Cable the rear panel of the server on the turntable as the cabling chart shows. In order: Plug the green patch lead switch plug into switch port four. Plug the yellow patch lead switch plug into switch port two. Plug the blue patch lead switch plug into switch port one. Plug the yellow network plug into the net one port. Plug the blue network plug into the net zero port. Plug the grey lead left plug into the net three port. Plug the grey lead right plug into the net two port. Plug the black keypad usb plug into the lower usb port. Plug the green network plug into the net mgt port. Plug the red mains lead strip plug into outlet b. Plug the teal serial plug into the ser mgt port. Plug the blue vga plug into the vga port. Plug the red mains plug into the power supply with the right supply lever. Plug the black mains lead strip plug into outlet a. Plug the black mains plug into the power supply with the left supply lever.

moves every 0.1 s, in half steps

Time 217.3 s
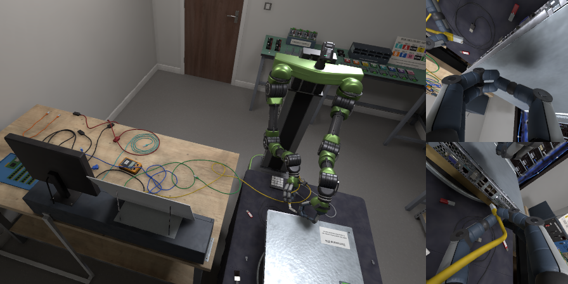C545 R633793438466531411435424498003t500492644i512508644m488516647e632802563 L641781407452587492546518413000t500504629i512495631m488495631e695752502

hold
hold
hold
hold
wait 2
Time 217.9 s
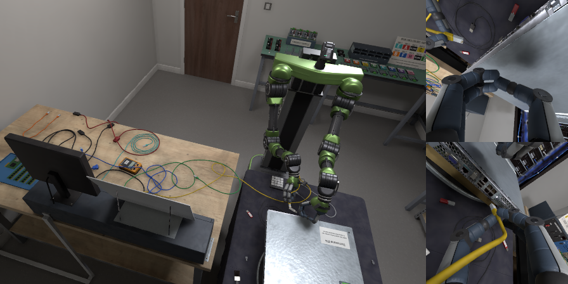C545 R633793438466531411435424498003t500492644i512508644m488516647e632802563 L641781407452587492546518413000t500504629i512495631m488495631e695752502

hold
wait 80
R498502486499498506500 L498510502
R494506470497496510500 L496520502
R493508463498496514500 L496530500
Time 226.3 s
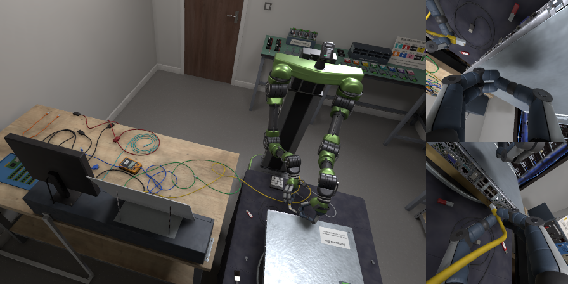C545 R632794435466529411438422498003t500492644i512508644m488516647e632802562 L640783407452587492546518413000t500504629i512495631m488495631e695752503

R494506465498496512500 L496534500
R495504478 L496536500
L498536502
L499534504
